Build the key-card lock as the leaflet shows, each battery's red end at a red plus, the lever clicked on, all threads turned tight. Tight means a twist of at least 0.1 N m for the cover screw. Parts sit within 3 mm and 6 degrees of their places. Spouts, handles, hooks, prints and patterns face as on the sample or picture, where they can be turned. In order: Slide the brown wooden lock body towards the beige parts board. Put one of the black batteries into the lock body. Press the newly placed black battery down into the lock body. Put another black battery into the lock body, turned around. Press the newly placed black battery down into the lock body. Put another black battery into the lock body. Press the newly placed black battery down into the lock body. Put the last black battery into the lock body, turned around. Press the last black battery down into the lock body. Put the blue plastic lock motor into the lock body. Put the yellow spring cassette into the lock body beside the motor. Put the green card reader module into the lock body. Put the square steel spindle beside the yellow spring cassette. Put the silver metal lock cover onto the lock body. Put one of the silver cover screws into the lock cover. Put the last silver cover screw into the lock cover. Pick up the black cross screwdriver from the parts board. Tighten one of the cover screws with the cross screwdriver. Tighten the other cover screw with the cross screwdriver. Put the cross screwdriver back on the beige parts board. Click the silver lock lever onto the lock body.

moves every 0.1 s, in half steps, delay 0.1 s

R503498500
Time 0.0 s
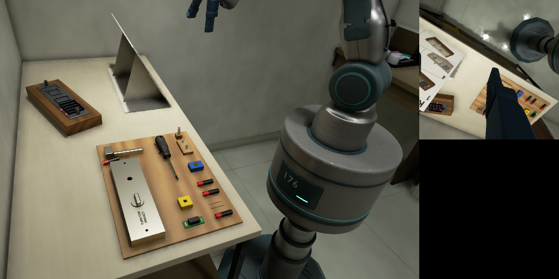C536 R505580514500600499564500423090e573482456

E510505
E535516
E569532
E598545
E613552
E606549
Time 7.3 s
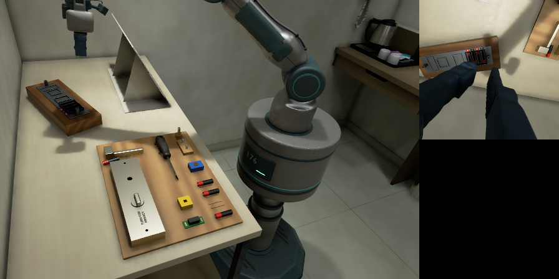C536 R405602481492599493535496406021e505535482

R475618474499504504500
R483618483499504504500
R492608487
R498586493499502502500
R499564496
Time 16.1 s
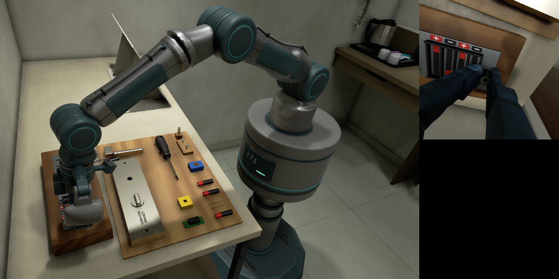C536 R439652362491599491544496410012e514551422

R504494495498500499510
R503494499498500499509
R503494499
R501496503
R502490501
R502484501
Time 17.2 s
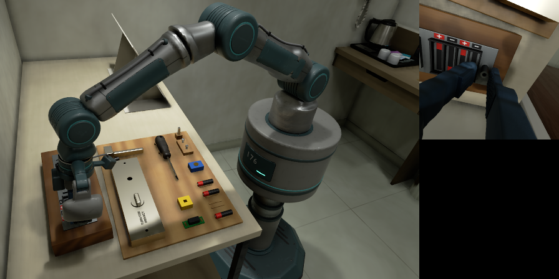C536 R439649362492599491544495410021e515550423

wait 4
R501498503
hold
hold
hold
R504492502499500502538
R504484502
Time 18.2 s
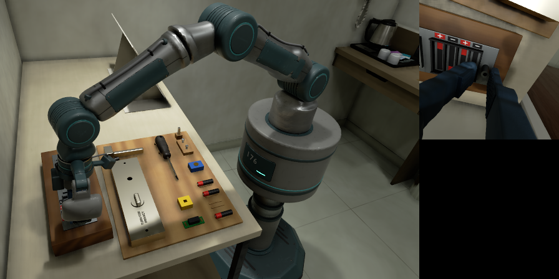C536 R439649362492599491544495410021e515550423

R504472502
R506464505503496499500
R517456510503488499500
R535454519504476500500
R562460533505464498500
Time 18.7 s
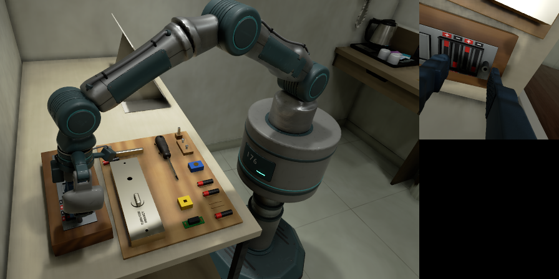C536 R440642362491599491547496412059e517546424

R585468545508452498500
R602480556509446497500
R612488562509442495500
R618494563509444494500
R619496563508444494500
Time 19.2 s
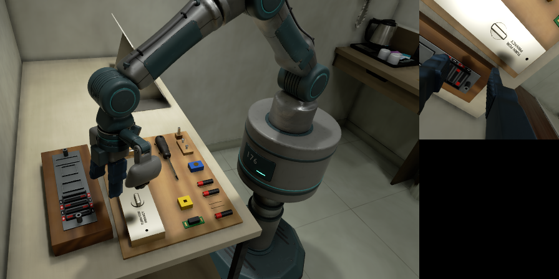C536 R461636374496600494578500438059e529527432

R621496565507444493500
R622498566505446493500
R622500564505446491500
R620502563506444492500
R616510564504444491500
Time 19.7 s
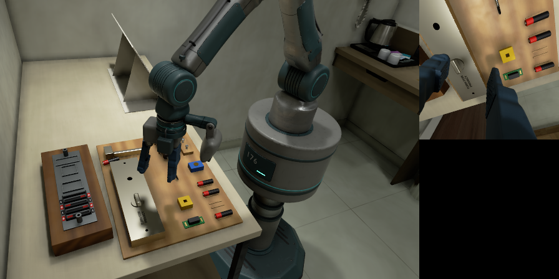C536 R491635390501600498598498482059e545511442

R614522563503444492500
R601540556502448490500
R585556546503452490500
R562562533502462492500
R541556523502472494500
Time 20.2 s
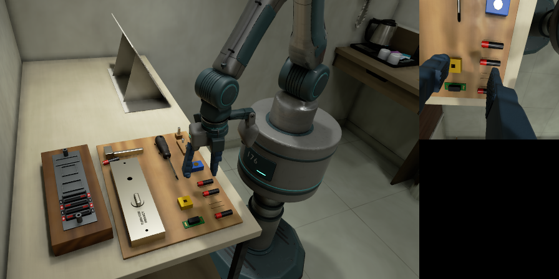C536 R517643405507600503596492528059e555505446

R521538512500486496500
R510522506501494498500
hold
R502500501
hold
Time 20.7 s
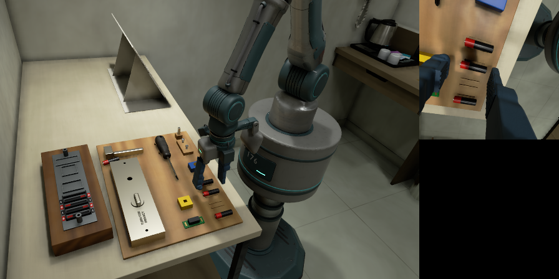C536 R523652408510599505591489541059e552508442

hold
hold
R501504503
R503512503
R504522506
R504530506
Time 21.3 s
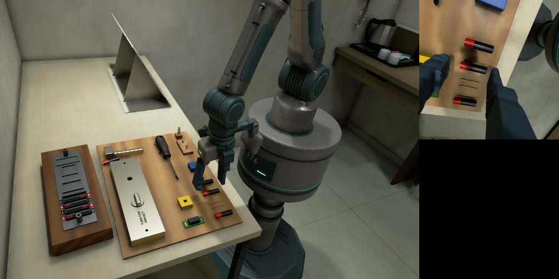C536 R523653408510599505591489541059e551509441

R502532505
R501528503
R499516502
R498508499
hold
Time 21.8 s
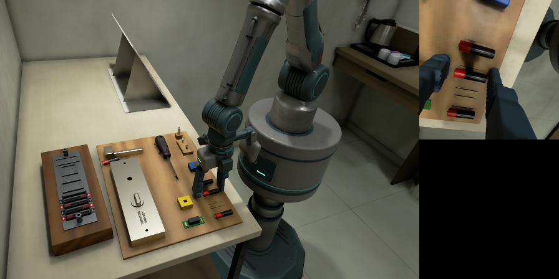C536 R523661408510599505591489541059e547512437

hold
hold
R501496503498502499460
R501498503498502499460
R501498503500500500460
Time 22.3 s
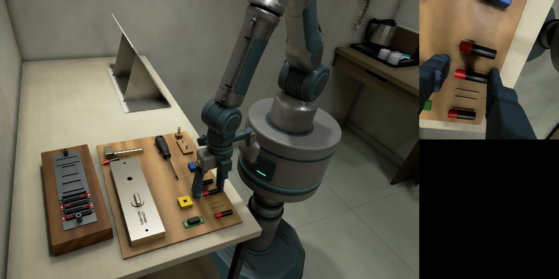C536 R523661408510599504591489540059e547512437

hold
R502498501500500500490
R502498501500500500490
R502498501500500500490
hold
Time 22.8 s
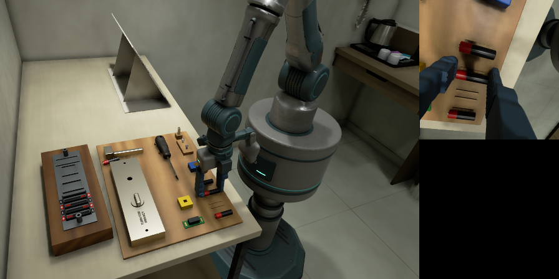C536 R523661408510599505591489540049e547513437

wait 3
R502492501
R500482500
R497462501
R492442499
R479418493
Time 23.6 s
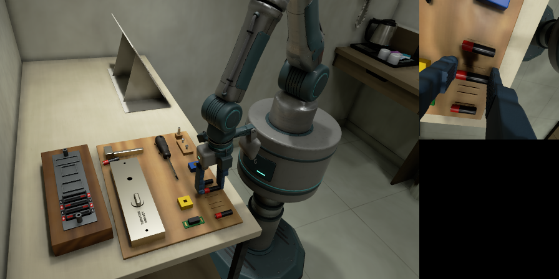C536 R523657408510599505591489540049e548511439

R461404485500498500500
R434404475
R414418466
R395444457502498501500
R380466450
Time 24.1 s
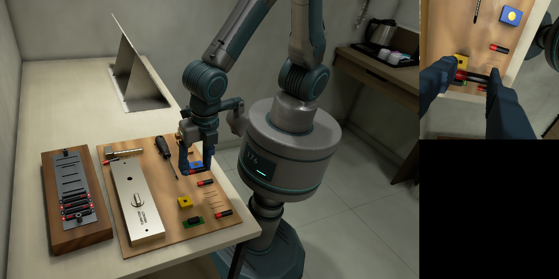C536 R508635402510599504590489541049e553506447

R372484448
R370492448499498502500
R370498448
R370500447
R370504447499498502500
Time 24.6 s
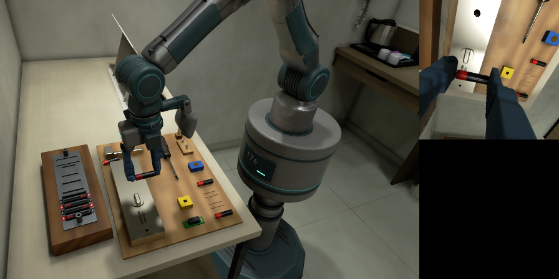C536 R475632388510599505589488543049e536518438

R372510448
R382520450
R397530456498498504500
R424536469
R450536480
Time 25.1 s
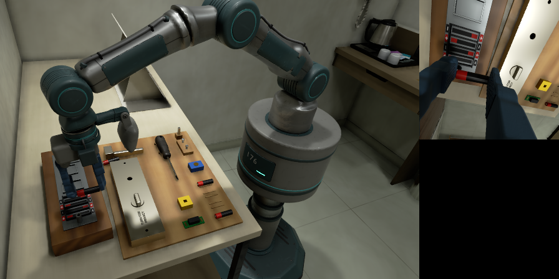C536 R446637375510599505589488545049e515544427

R477526488
R493516496
R502506501
hold
hold
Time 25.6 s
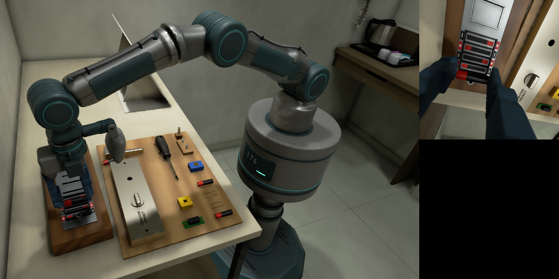C536 R441642374509599505589490545049e511555425

hold
R503498499
R505500498501498498500
R505504498
R503508499
R502512501
R503514504
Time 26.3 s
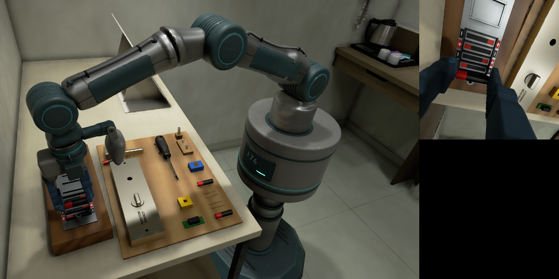C536 R441643373510599505588488546049e510557424

R503516504
R502516501
R502514501
R502512501
R504508502
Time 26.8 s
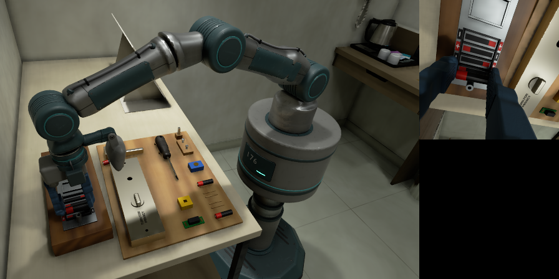C536 R441648373510599505588489546049e509558424

R504506502
R502504501
R502504501
hold
hold
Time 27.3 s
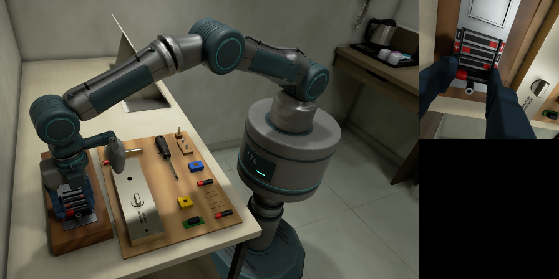C536 R441650373510599505588489546049e509559424

R504500502500500500510
R504498502500500500508
R505498503
R505494503
R505486503
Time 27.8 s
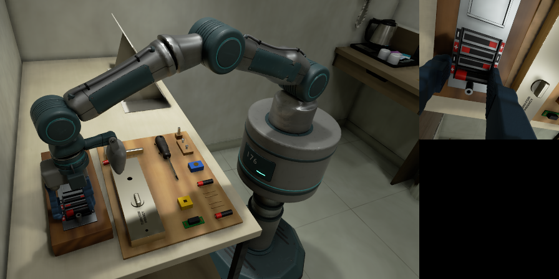C536 R441650373510599505588489546057e509559424

R502478501
R500474500
R496478498499500502500
R486486493496500507500
R473492486495500511500
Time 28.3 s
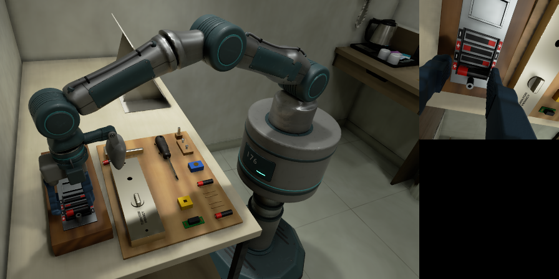C536 R441646373510599505588489546057e510557424

R472500485495500511500
R477506488495500509500
R489514495
R496516498
R502522501
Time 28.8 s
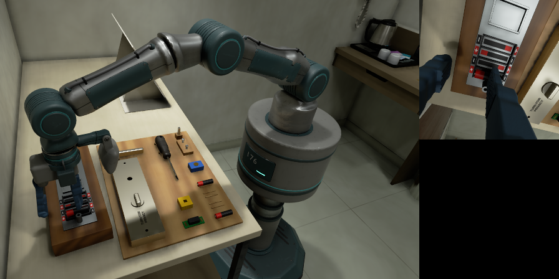C536 R435647370502600501589497546057e509560424

R504528502
R504536502
R504540502
hold
R503542504
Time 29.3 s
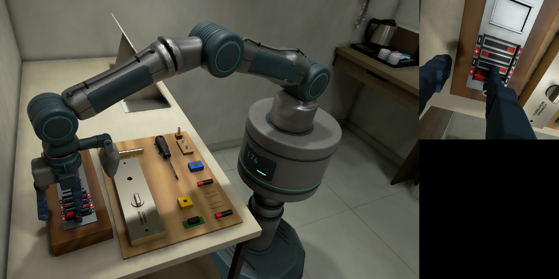C536 R435649370501600500589499546057e508561423

hold
hold
R503524504503500499503
R503508504
R503500504
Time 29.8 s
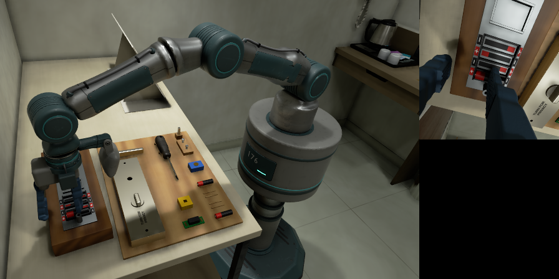C536 R435649370502600500589498546057e508562423

R504492505
R513476505
R528460507
R555450510500502500500
R583456513501502498500
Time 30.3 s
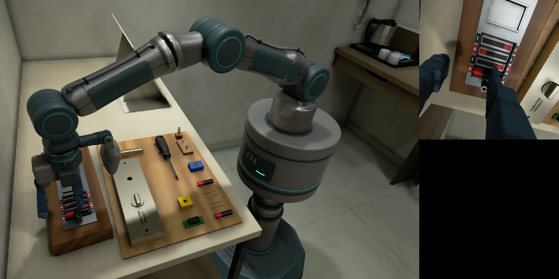C536 R437646370502600501589497546060e510556424

R613468517502502496500
R629480520
R639490522502500496500
R640494524502502496500
R641498523503502495500
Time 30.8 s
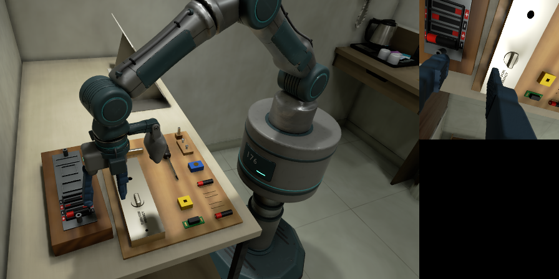C536 R464639374503600502589496545060e527531429

R642498523
R643500522503500495500
R640500523
R638504522503502495500
R636510521
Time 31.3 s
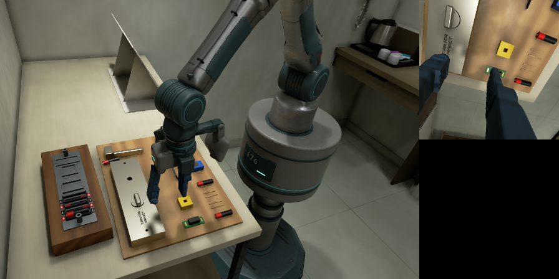C536 R496639380505600503590494543060e546515434

R627526521501502494500
R615540519
R588550515
R562550509502500496500
R532540506
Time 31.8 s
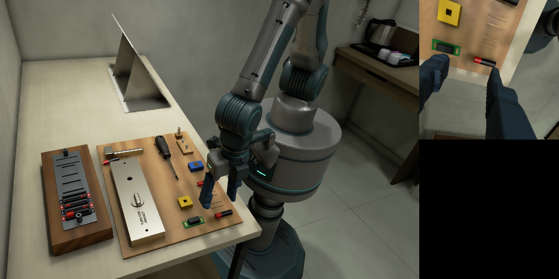C536 R529646385508600504590491542060e558509435

R514524504
R504508502
hold
R501498503
hold
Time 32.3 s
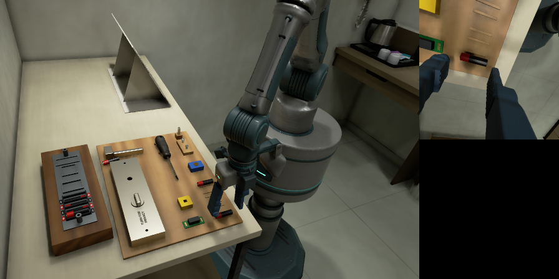C536 R534653386509599505590490542060e557511431

hold
hold
hold
R499498502
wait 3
R499504502
R499512502500502500500
R499524502
R501530503
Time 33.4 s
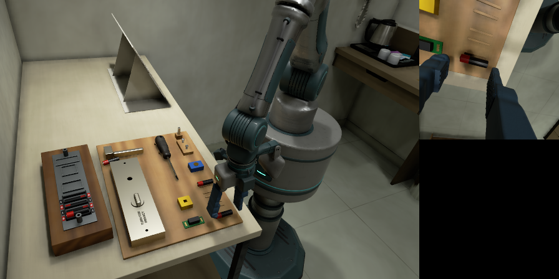C536 R533655386509599505590489541060e556512430

R501532503
R499526502
R497516501
R497508501
hold
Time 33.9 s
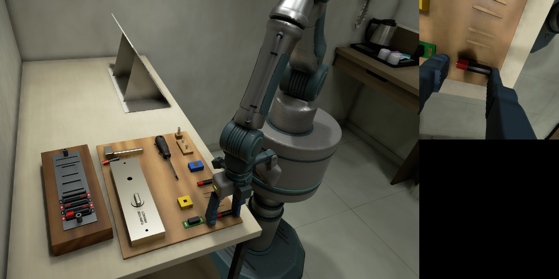C536 R533661386509599505590489541060e553516426

hold
hold
hold
R501498503500500500460
R501498503500500500460
R501498503498500499460
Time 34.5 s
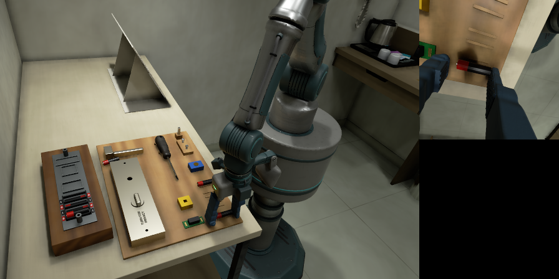C536 R533662386509599505590489541054e553516425

R499498502498500499460
R499498502500500500490
R501498503500500500490
R502498501500500500490
hold
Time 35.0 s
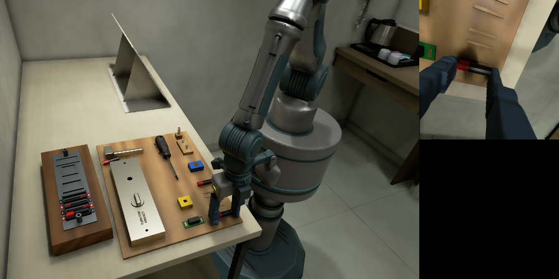C536 R533662386510599504590489541049e553516426

hold
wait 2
R501492503
R499482502
R497464503500508500500
R488446501501518503500
